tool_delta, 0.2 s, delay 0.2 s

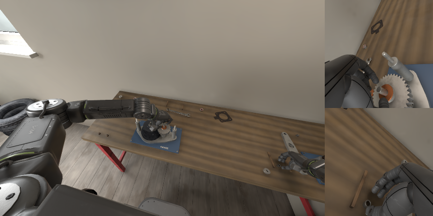R 573 571 179, 0 100 0, 42 0 91, 22, tips 13 22 105, 20 56 106, 5 56 105, -8 34 56, -18 33 50. L 9 498 344, 0 100 0, -86 0 -51, 17, tips 13 -18 91, 14 -58 92, 5 -37 58, -8 -34 52, -18 -34 47. Base. Camera 1426, 0 72 69, 100 0 0

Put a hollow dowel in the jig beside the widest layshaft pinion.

R500500500500500501501t500500500i500500500m500500500r500500500l500500500 L450460506501500502508t500505500i499493499m500500504r500500502l500501502 B500500500
